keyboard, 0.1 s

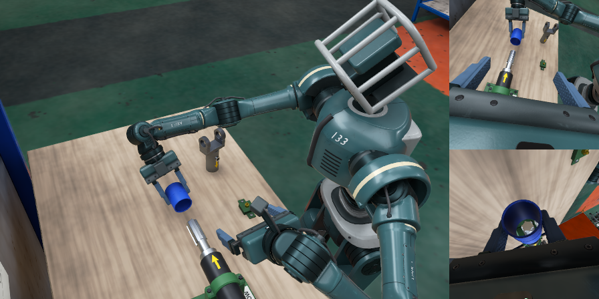R -121 891 821, 50 76 -42, 84 -31 44, 54. L 59 663 538, -38 52 76, 87 -7 49, 110. Base. Camera 1021, 1 66 75, 100 -2 0

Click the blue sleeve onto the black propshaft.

R> d2 s6 x10
